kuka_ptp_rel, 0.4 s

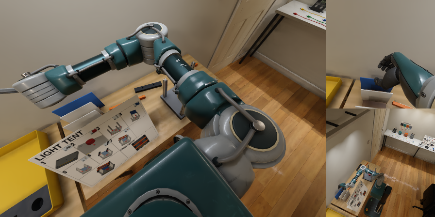R joints 86 11 -90 103 30 -78 118, 565 193 304, 29 46 -84, 96 -20 21, 32, tips 15 24 124, 21 70 125, 4 70 125, -13 71 121, -28 73 109. Torso joints 741. Base. Head -35 63. Camera 105 -37 661, 36 -26 -90, -58 -81 0

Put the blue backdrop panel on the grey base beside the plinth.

PTP_REL {A1 -3.27, A2 1.19, A3 -1.42, A4 -14.93, A5 12.70, A6 19.37, A7 -18.86}
GRIP(31.6)
